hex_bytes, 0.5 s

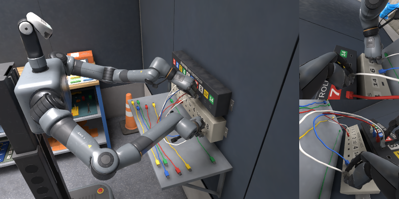R 228 745 818, 57 81 16, 2 -21 98, 2, tips 17 34 123, 25 60 125, 6 45 63, -14 43 56. L 192 584 918, 56 80 19, -64 27 72, 1, tips 14 -34 123, 25 -59 125, 6 -45 63, -14 -42 56. Base. Camera 870, -2 55 84, 100 4 0

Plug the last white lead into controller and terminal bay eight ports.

7FC82B81B800800800FEC8008008008008008008008008008008008007F77CA817800800800FFF800800800800800800800800800800800800800800800
